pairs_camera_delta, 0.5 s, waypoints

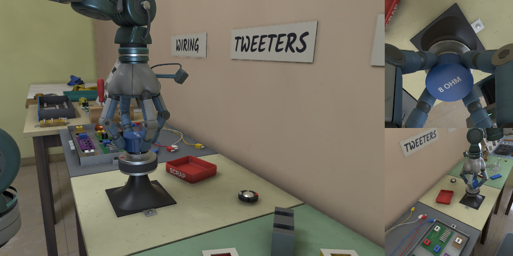R -118 23 625, -1 97 25, -82 14 -56, 50, tips 0 -34 156, 35 0 157, 0 35 157, -34 0 157. Base. Camera 318, 1 -97 -25

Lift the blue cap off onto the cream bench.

position x=+39 y=-20 z=-21 rotation rx=-0.2 ry=+25.2 rz=+6.4 grip=-15 thumb thumb_x=+0 thumb_y=+26 thumb_z=-11 index index_x=-41 index_y=+1 index_z=-23 middle middle_x=+1 middle_y=-41 middle_z=-23 ring ring_x=+38 ring_y=+1 ring_z=-21 | base forward=+0 left=+0 turn_left=+0.0
